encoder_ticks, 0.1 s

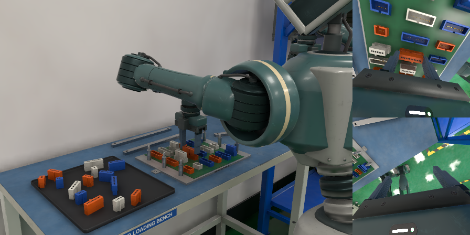R joints 120 74 -92 111 -72 112 -132, 361 -357 272, 0 0 -100, -12 -99 0, 110. L joints 98 26 -111 97 -84 72 -11, 455 87 46, 0 0 -100, -98 -18 0, 59. Torso joints 335. Base. Camera -439 720 483, 81 -52 -29, -54 -84 1
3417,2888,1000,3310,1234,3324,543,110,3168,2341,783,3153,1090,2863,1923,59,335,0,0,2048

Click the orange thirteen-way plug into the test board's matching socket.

3416,2885,999,3305,1234,3324,541,110,3156,2338,776,3146,1081,2853,1921,49,334,0,0,2048
